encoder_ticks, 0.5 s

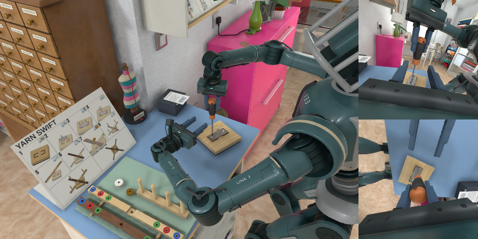R joints 95 -2 -81 71 -89 101 -39, 464 73 211, 0 -2 -100, 93 37 -1, 33. L joints 52 55 -63 83 -16 71 -98, 467 160 180, -9 -100 2, -100 9 0, 50. Torso joints 359. Base. Camera -50 834 909, 52 -57 -64, -77 -64 -6
3129,2028,1131,2852,1040,3201,1609,33,2642,2673,1328,2992,1866,2857,928,50,359,0,0,2048

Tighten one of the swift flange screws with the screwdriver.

3128,2038,1134,2873,1038,3196,904,0,2642,2673,1328,2992,1866,2857,928,50,359,0,0,2048
